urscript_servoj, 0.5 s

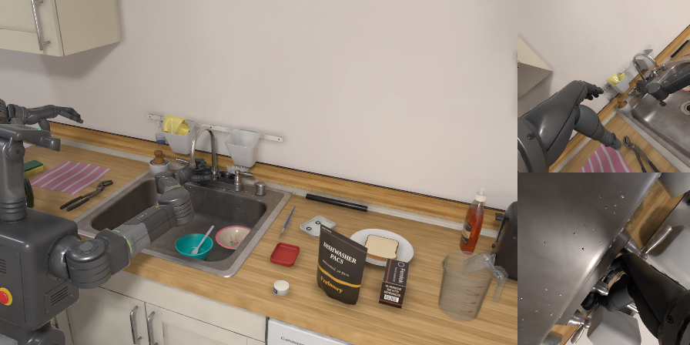R joints 100 12 -106 58 7 -61 15, 808 -174 45, 59 -80 -9, 81 59 0, 24, tips 15 23 124, 24 63 126, 6 61 125, -10 40 66, -21 39 59. L joints 112 58 -45 123 80 -81 43, 441 175 290, 49 -23 -84, -76 35 -55, 96, tips 15 12 123, 21 -106 124, 4 -106 125, -13 -107 122, -28 -104 102. Torso joints 182. Base. Camera -639 -949 865, 83 33 -45, 38 -92 2
servoj([1.7499, 0.2152, -1.8450, 1.0052, 0.1153, -1.0575, 0.2691]) # right
rq_move(190) # right
set_thumb([0.015, 0.023, 0.124]) # right
set_index([0.024, 0.063, 0.126]) # right
set_middle([0.006, 0.061, 0.125]) # right
set_ring([-0.010, 0.040, 0.066]) # right
set_little([-0.021, 0.039, 0.059]) # right
servoj([1.9608, 1.0205, -0.7824, 2.1555, 1.3929, -1.4060, 0.7516]) # left
rq_move(0) # left
set_thumb([0.015, 0.012, 0.123]) # left
set_index([0.021, -0.106, 0.124]) # left
set_middle([0.004, -0.106, 0.125]) # left
set_ring([-0.013, -0.107, 0.122]) # left
set_little([-0.028, -0.104, 0.102]) # left
set_torso([0.182])
set_base([0.000, 0.000, 0.0000])

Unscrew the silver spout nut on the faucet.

servoj([1.7506, 0.2176, -1.8450, 1.0087, 0.1156, -1.0589, 0.2689]) # right
rq_move(237) # right
set_thumb([0.022, 0.076, 0.095]) # right
set_index([0.019, 0.033, 0.112]) # right
set_middle([0.004, 0.035, 0.109]) # right
set_ring([-0.010, 0.040, 0.060]) # right
set_little([-0.020, 0.040, 0.055]) # right
set_base([0.000, 0.000, -0.0003])
